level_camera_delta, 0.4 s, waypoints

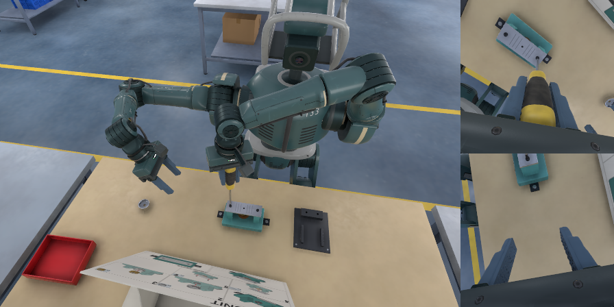R -178 642 475, 50 86 -9, -18 0 -98, 60. L -5 583 438, 0 100 1, -97 1 -23, 29. Base. Camera 790, 0 74 67, 100 1 0

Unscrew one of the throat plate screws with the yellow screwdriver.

R499500499500500500500 L497504499499389499471
